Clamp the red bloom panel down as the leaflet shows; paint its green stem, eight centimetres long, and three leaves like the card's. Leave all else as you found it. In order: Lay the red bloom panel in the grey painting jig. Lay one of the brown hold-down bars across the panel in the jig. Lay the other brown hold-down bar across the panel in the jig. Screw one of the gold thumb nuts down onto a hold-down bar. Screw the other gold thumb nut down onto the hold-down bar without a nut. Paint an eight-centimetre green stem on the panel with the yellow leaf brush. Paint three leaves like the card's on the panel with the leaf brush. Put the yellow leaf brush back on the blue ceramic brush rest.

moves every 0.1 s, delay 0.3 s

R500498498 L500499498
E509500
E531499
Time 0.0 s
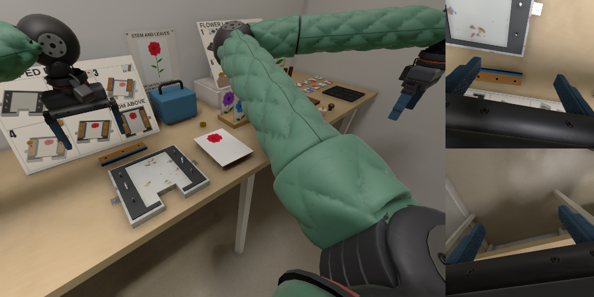C538 R627564375500600500418500443110e504522389 L416571349500600500418500443110e328531260 E465537

E564498
E597496
E624495
E639495
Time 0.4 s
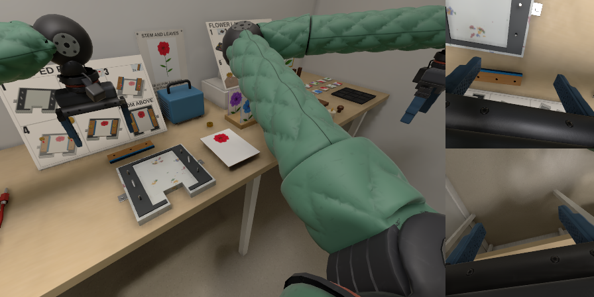C538 R636564366500600500414500449110e515522388 L424571354500600500414500449110e330531271 E469537

E641495
E629496
E604497
E570498
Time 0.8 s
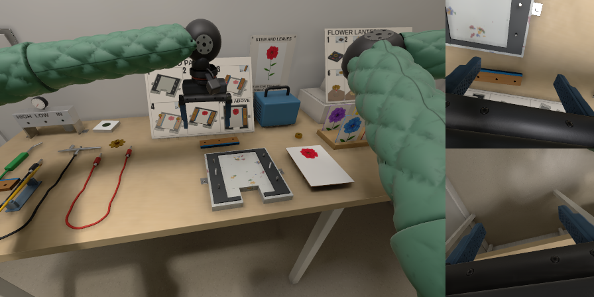C536 R686565278500600500400500498110e592523357 L495571372500600500400500498110e373531346 E499536

L499498500
hold
hold
hold
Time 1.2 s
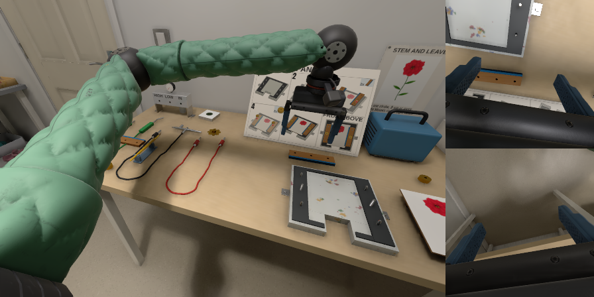C536 R690565194500600500408500540110e637523305 L556571359500600500408500540110e434532387 E523535

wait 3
R499497500 L499497499
R499494500e497500505 L499494499e503499501
R499489500e497495505 L499489499e503493501
R498484499e497490504 L498484499e502488501
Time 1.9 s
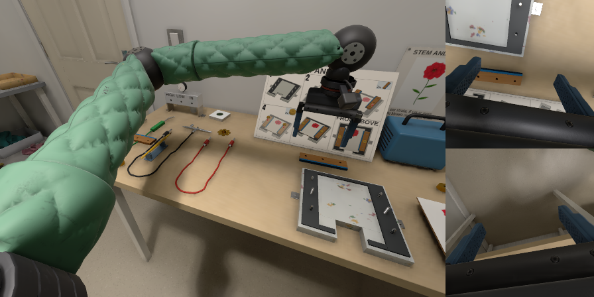C535 R688565188500600500410500543110e639523301 L560571357500600500409500542110e439532388 E525535

R498480499e497486504 L498480499e502486501
R499474499e497482504 L499475500e503482501
R499471499e497480504 L499472500e503479500
R499471499e496481504 L499472499e503479500
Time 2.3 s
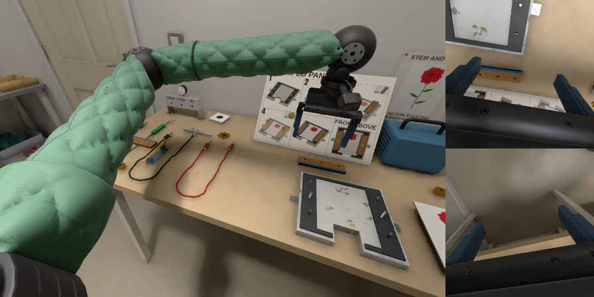C536 R688565188500600500410500543110e639523301 L560571357500600500409500542110e439532388 E525535

R499476500e496485505 L499477499e503483500
R499479500e497487505 L499480500e503485501
R499480499e497486505 L498480500e503484501
R498479499e497485505 L498478499e503483501
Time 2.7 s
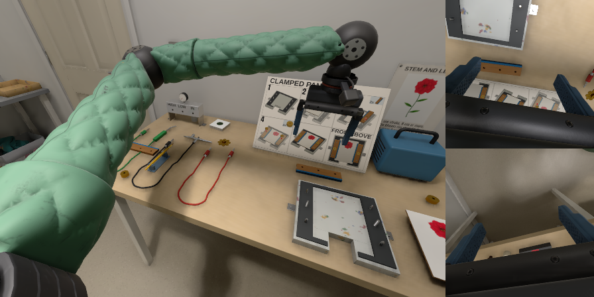C535 R688563188500600500410500543110e639522300 L560570357500600500409500542110e439531388 E525535

R498477499e497484505 L498477499e503483501
R498476499e497483505 L499477499e503482501
R499475499e497482505 L499476499e503481501
R499475499e497482505 L499476499e503480501
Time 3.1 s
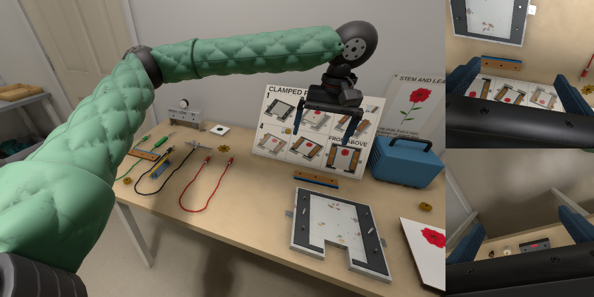C535 R688564188500600500410500543110e639523300 L560570357500600500409500542110e439532388 E525535

R499476499e496483505 L499477499e503481501
R498478500e496484505 L499477500e503482501
R498477500e496484505 L498476500e503483501
R498477500e497484505 L498477500e503482501
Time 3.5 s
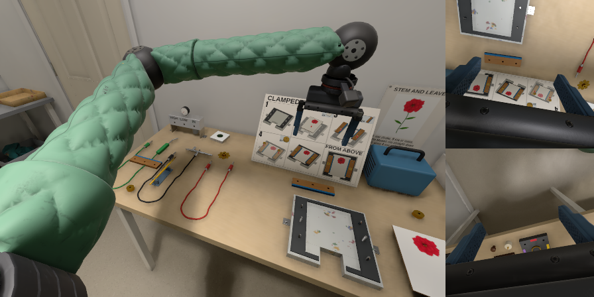C535 R688564188500600500410500543110e639524300 L560570357500600500409500542110e439532388 E525535

R499476499e497483505 L498477499e503482501
R499476499e497483505 L499477499e503482501
R499475499e496482505 L499475499e503480501
R498476499e496484505 L498477499e503482500
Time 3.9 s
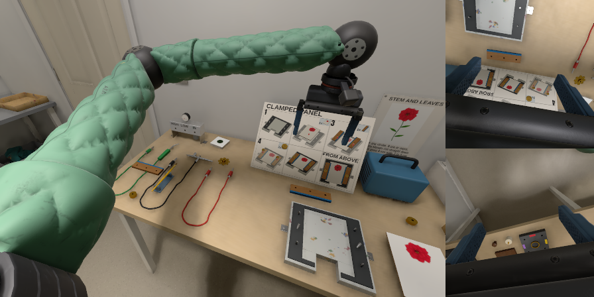C535 R688564188500600500410500543110e639524300 L560570357500600500409500542110e439532388 E525535

R498479499e496487505 L498480499e503485501
R498480499e497487505 L499480500e503485501
R498481499e497487506 L499481500e503485501
R499483499e497487506 L498483499e503485501
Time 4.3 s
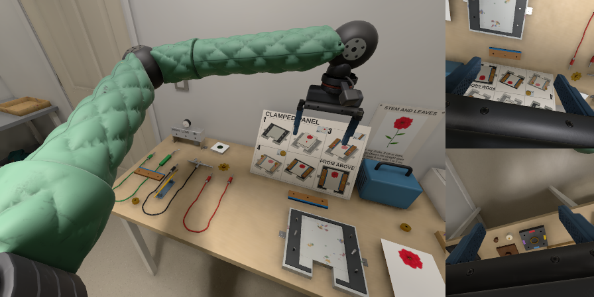C535 R688563188500600500410500543110e639523300 L560569357500600500409500542110e439532388 E525535

R499488499e497492506 L498488499e503490501
R498493499 L498493499
hold
hold
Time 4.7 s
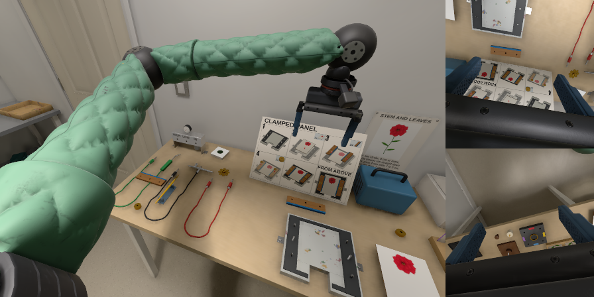C535 R688565187500600500410500543110e639524300 L560571357500600500409500542110e438532388 E525535

hold
hold
hold
B497498500
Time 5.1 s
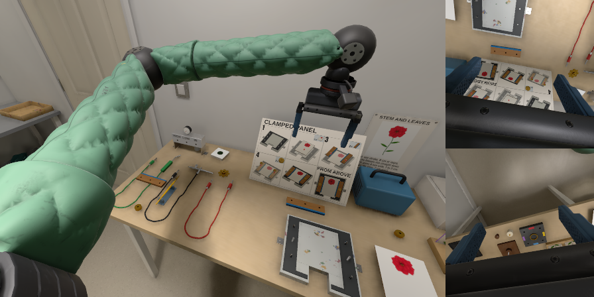C535 R688565187500600500410500543110e639523300 L560571357500600500409500542110e438532388 E525535

B490492500
R499498498 B480484501
B471476501
B462469501
B456465501
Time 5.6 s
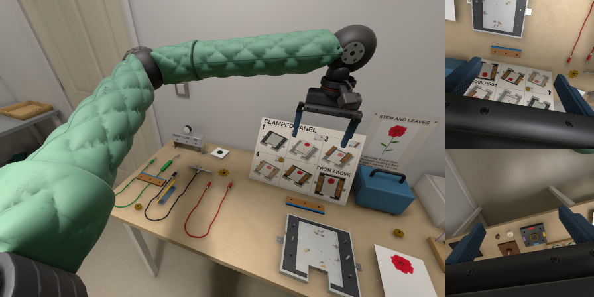C536 R688565187500600499410500543110e640523298 L560571356500600500409500542110e439531386 E525535

B451461501
B449459501
B450459501
B453462500
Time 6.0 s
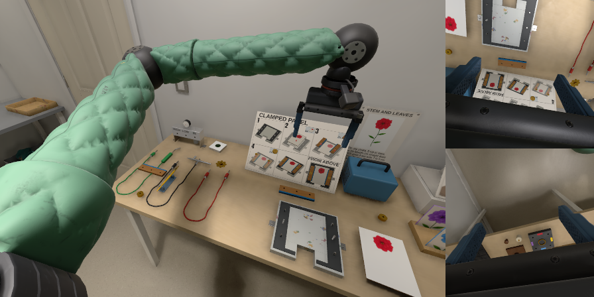C536 R688565186500600500410500543110e640522298 L559571356500600500409500542110e439531387 E525535

B457466500
B464471501
B472477501
B482486500
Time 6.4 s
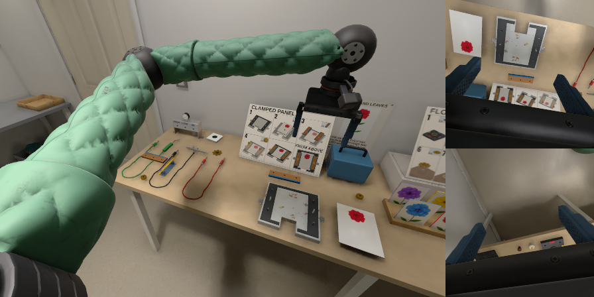C535 R688565188500600500410500543110e639523301 L560571357500600500409500542110e438532389 E525535

hold
hold
hold
hold
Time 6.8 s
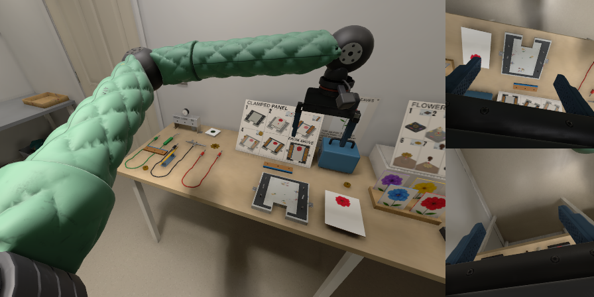C535 R688565189500600500410500543110e638523303 L559571358500600500409500542110e437532390 E525535

hold
hold
hold
hold
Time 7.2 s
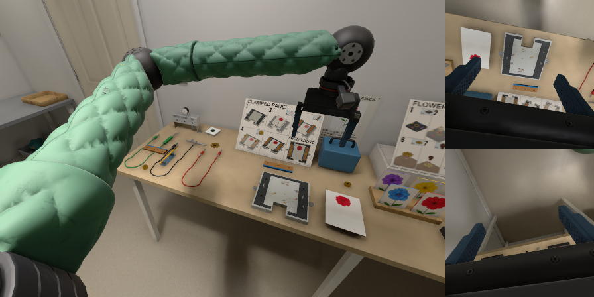C536 R688565188500600499410500543110e639523299 L560572357500600499409500542110e438532387 E525535

hold
R498498501
Re502518504
Re507532503
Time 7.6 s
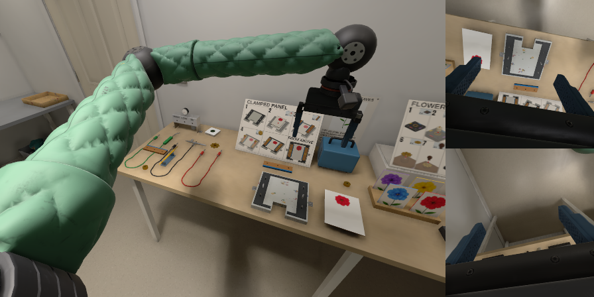C535 R688565188500600500410500543110e639523300 L560571357500600500409500542110e438531388 E525535

R499499497e509539502
Re507539503 L499498498
Re506537502
Re506538501
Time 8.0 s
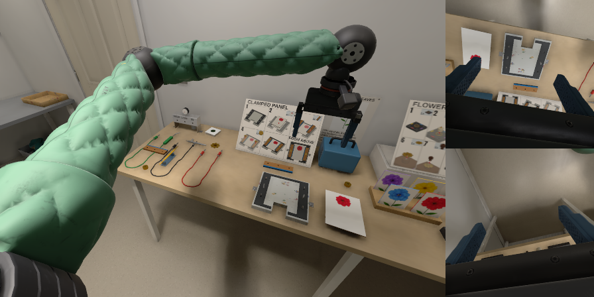C536 R688565187500600500410500543110e641528300 L560571357500600500409500542110e439531388 E525535

Re506538500
R497499501499500499460e503540501
R494499504494499495460e494550509 Le503504501
R489500509487499491460e477557523
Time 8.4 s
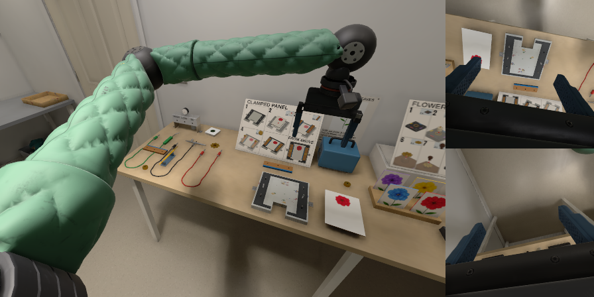C535 R688565187500600500410500543110e646543298 L559571357500600500409500542110e438531388 E525535

R483499516478497487460e456567536
R478499522472496484460e440582539
R477497524470495484460e433592532
R479496524471494486460e432593520
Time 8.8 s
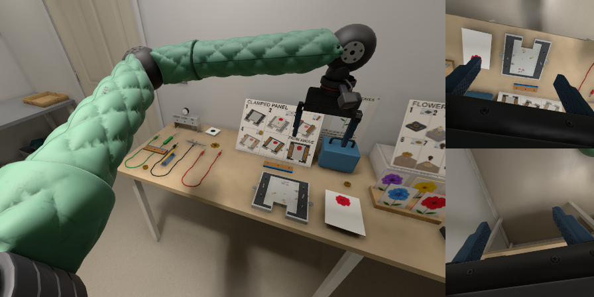C535 R687565189504600493409507542094e644561301 L559571357500600500409500542110e438531388 E525535

R481496523472494488479
R482496525472493489500
R482495528472493490500
R481495530472493491500 L499499499
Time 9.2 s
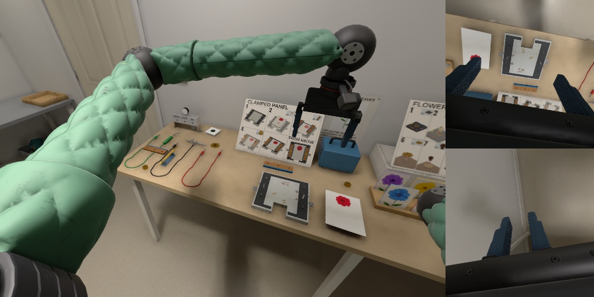C536 R678565199530583452413544523018e621595313 L560571356500600500409500542110e439531387 E525535

R480495533471492492500
R481495535472492493500
R483496536472492494500
R483498536473492495500
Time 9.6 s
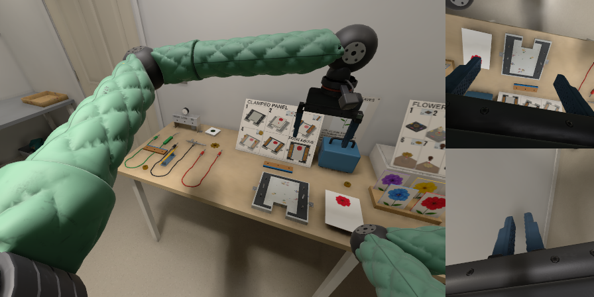C536 R670563212547551428421560492015e592630309 L560571356500600500409500542110e439531388 E525535

R485499533476493495500e461556443
R486500532477493496500e479555432
R487500532477494496500e484546434
R487501533477494496500e486538436
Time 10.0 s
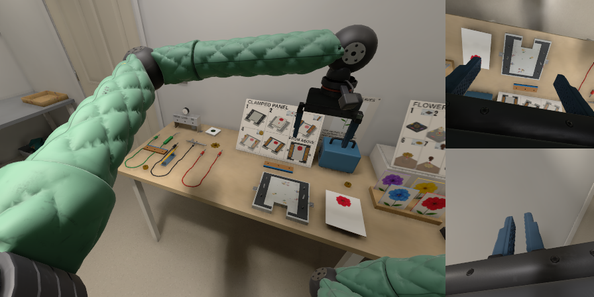C536 R663562227559516421429557458015e567658293 L560571356500600500409500542110e440531387 E525535

R485503537477493497500e496536427
R484505540475492497500e497531428
R483506543473492497500e491524435
R479511552469490496500
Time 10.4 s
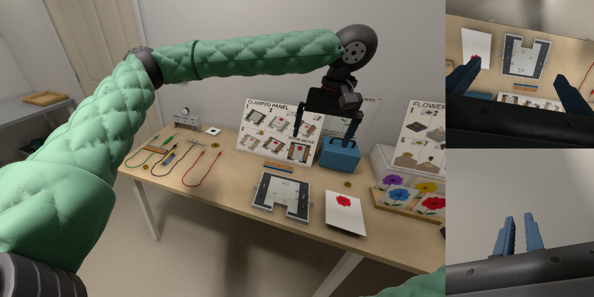C536 R656562242567486427438543435015e558677266 L560571357500600500409500542110e440531388 E525535

R474516562464488496500
R471522568460487496500
R470526567461486496500
R470531565462486496500
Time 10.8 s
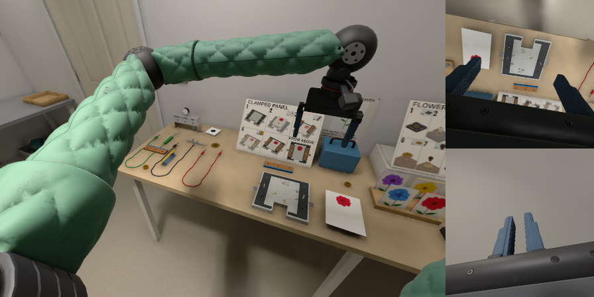C535 R650565258573462443447521418015e553688237 L560571357500600500409500542110e440531388 E525535

R469534563462485497500
R467539562462484497500
R465541557464484498500e482498467
R466542551466485498500
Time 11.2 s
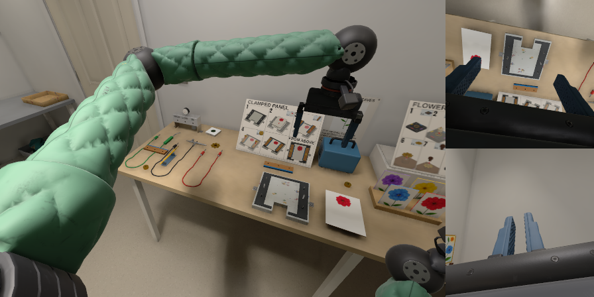C535 R637575286578439487464474410015e547692209 L560571357500600500409500542110e440532388 E525535

R468539543470485498500e491498480
R469538538472485499500e524500473
R470538533474486499500e556500469
R471539531474486500500e580497471
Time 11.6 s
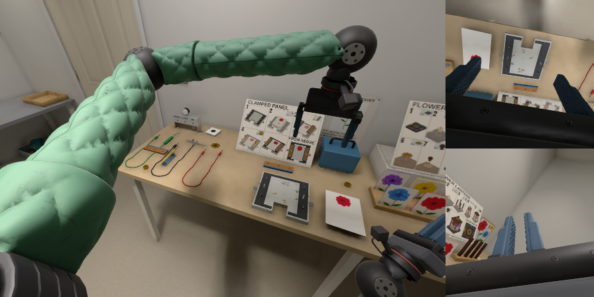C535 R621595314573445541483427433015e537692194 L560571357500600500409500542110e440532388 E525535

R470541529474485501500e594492478
R466542528473484501500e599487487
R468539523475485501500e588485498
R476530516480488501500e566487506
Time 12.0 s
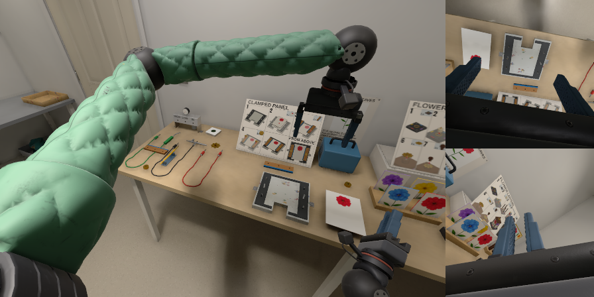C535 R608611329561466572493408462015e553691181 L561571357500600500409500542110e441532388 E525535

R485519510487492500500
R493508505
hold
hold
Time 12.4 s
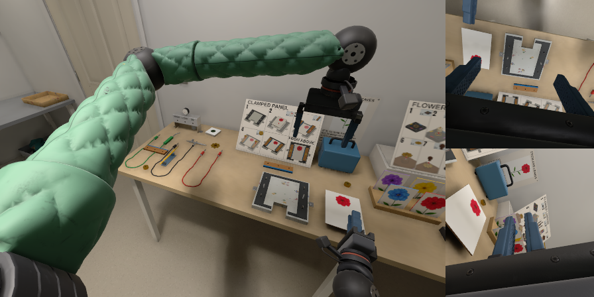C535 R594627338545495589500400494015e584686177 L560571357500600500409500542110e440532388 E525535

hold
hold
R500498499
R500498498
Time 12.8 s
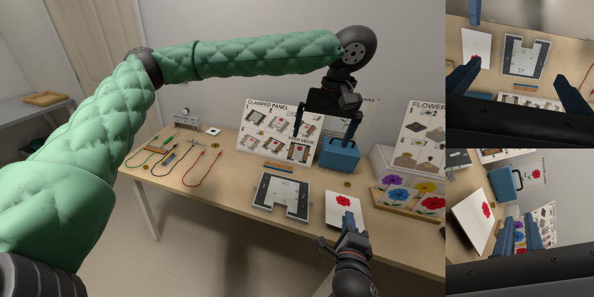C535 R593629340542500591500400500015e589685178 L560571357500600500409500542110e440532388 E525535

R500498498
hold
hold
R501504499
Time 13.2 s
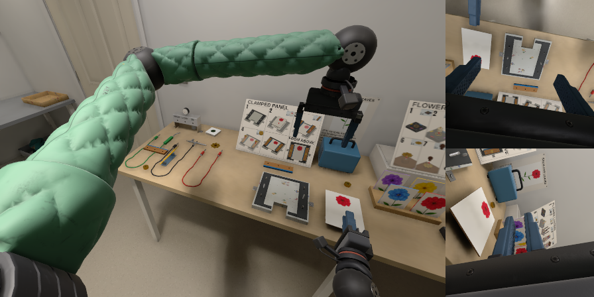C535 R593629340542500591500400500015e590685178 L560571357500600500409500542110e440532388 E525535

R503512499
R507523499
R510532499e494498486
R512538499500499500500e490499485
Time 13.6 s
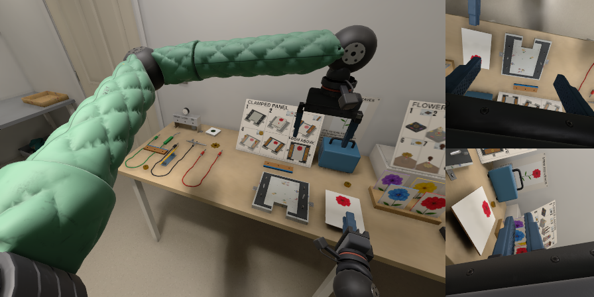C535 R594631339542500591500400500015e590684177 L560571357500600500409500542110e440532388 E525535

R512541499e486500486
R512539500e486501491
R511533502e488502497
R510525505e493503504
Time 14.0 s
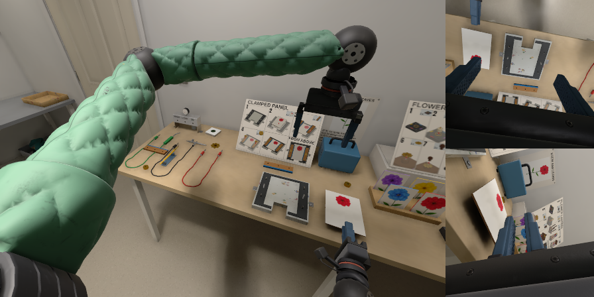C535 R598645339541500591500400500015e586684171 L560571357500600500409500542110e440532389 E525535

R508514509e499503511
R507506512e505503516
R507501514e509503519
R506499514e510502519
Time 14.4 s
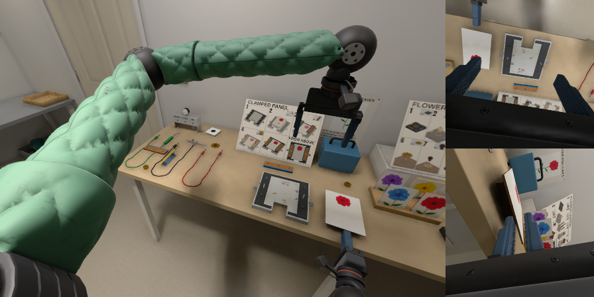C535 R603658341541500591500400500015e581684167 L560571357500600500409500542110e440532389 E525535

R506498514e510502519
R505499511e509501517
R503499508e507501513
R501498504e505501509
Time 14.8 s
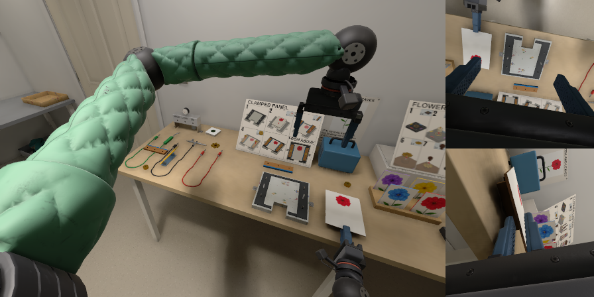C535 R606660347541499591500400500015e582685173 L560571357500600500409500542110e440532388 E525535

Re503501506
hold
hold
R500499499500500500485
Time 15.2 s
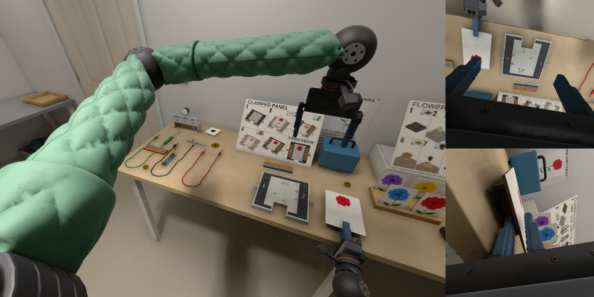C535 R607659350541500591500400500015e584686177 L560571357500600500409500542110e440532388 E525535

hold
hold
R499499500
R499498500500500500500
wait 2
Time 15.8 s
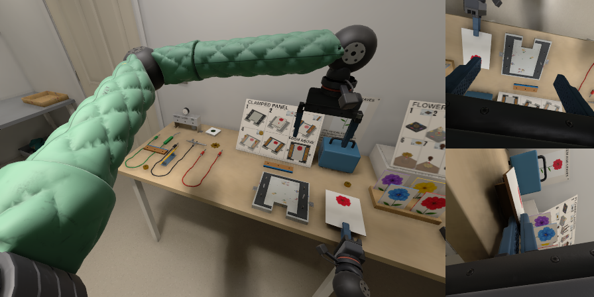C535 R608660350541500591500400500004e585686177 L560571357500600500409500542110e440532388 E525535

hold
hold
R499493499
R499487499
R498478500e513498509
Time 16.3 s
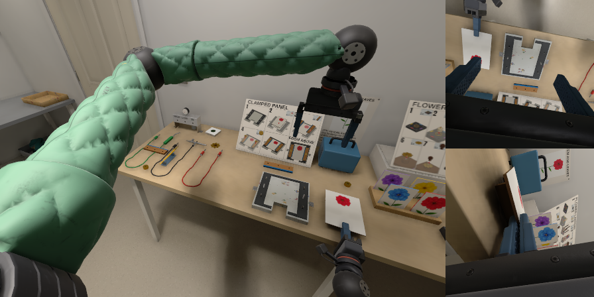C535 R607659351541500591500400500003e585686177 L560571357500600500409500542110e440532388 E525535

R495471501e514498513
R485469505e510500519
R473469509e502504526
R460474515501499500500e488508532
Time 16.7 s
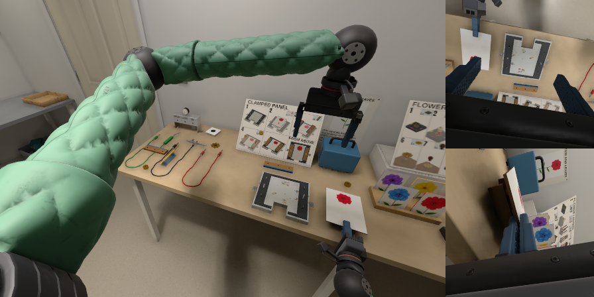C535 R607655351541500591500400500003e588685178 L560571357500600500409500542110e440532388 E525535

R449478519e476511537
R443482521500499500500e467512539
R441485521500498499500e463511539
R440487522e460509537
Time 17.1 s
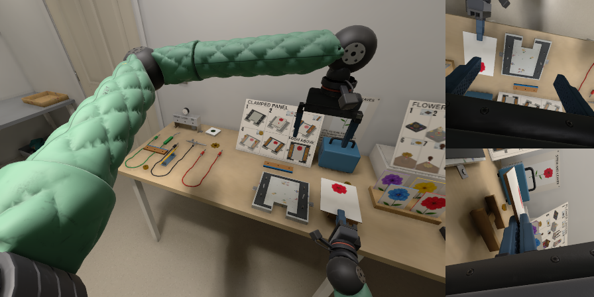C535 R597643355541500591500400500003e588686187 L560571357500600500409500542110e440532388 E525535

R442491521e460506534
R446494520500499500500e461504531
R451496517500498500500
R462498513
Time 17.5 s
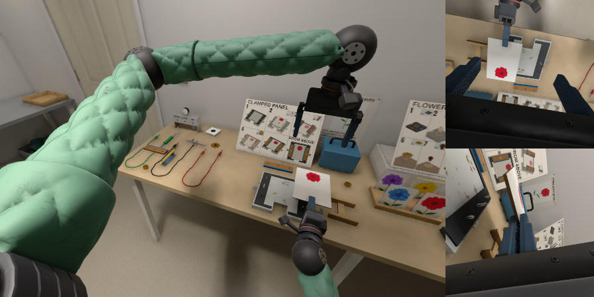C535 R573637364539500592500400500003e572691201 L560571357500600500409500542110e440532388 E525535

R476499508
R489500503
hold
hold
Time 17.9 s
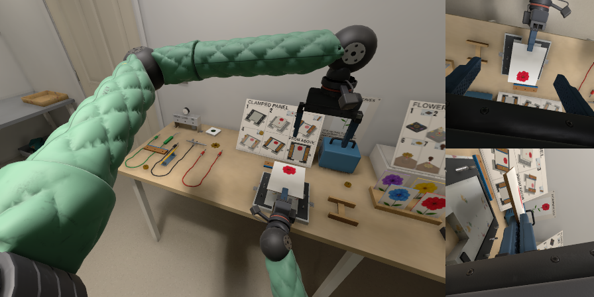C535 R554636371538500593499400500003e558692211 L560571357500600500409500542110e440532388 E525535

hold
R502505499500500501500
R504514500500500502500
R507524500499500503500
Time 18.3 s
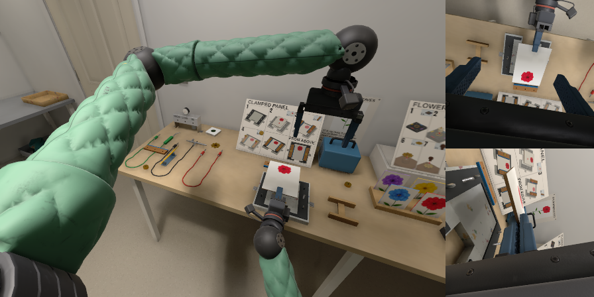C535 R549636373537500593499400501003e556692212 L561571357500600500409500542110e441532388 E525535

R509530500499500504500e500500491
R509531499499500504500e499500491
R507528499498499503500e500500493
R505521499e500500496
